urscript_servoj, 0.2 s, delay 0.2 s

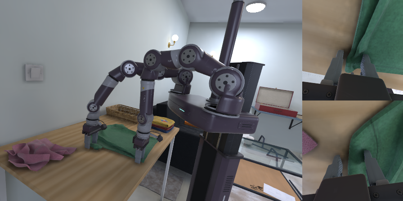R joints -3 87 -6 70 0 28 35, 544 -167 16, 1 0 -100, -54 -84 0, 46. L joints -44 62 24 98 -1 -5 13, 285 -31 15, 0 0 -100, -54 -84 0, 37. Torso joints 819. Base. Camera 443 634 463, -25 -95 -19, -96 22 14
servoj([-0.0471, 1.5264, -0.1117, 1.2223, -0.0027, 0.4960, 0.6152]) # right
rq_move(131) # right
servoj([-0.7723, 1.0868, 0.4217, 1.7173, -0.0253, -0.0877, 0.2327]) # left
rq_move(155) # left
set_torso([0.819])
set_base([0.000, 0.000, 0.0000])

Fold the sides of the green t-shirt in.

servoj([-0.0481, 1.5336, -0.1131, 1.2135, -0.0042, 0.5015, 0.6172]) # right
rq_move(158) # right
servoj([-0.7687, 1.0936, 0.4223, 1.7112, -0.0596, -0.0886, 0.2626]) # left
rq_move(182) # left
set_base([0.000, 0.000, 0.0006])
